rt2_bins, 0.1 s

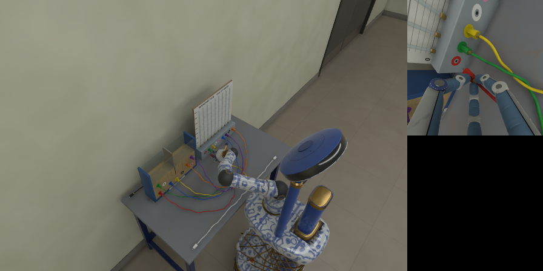R 616 -71 83, 66 -6 -75, -74 5 -67, 9, tips 0 -19 147, 9 2 150, -10 3 150. Base. Camera -269 986 1768, 47 -50 -72, -75 -66 -3

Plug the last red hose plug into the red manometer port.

0 134 128 125 128 127 132 255 128 128 128 128 128 128 128 128 128 128 128 128
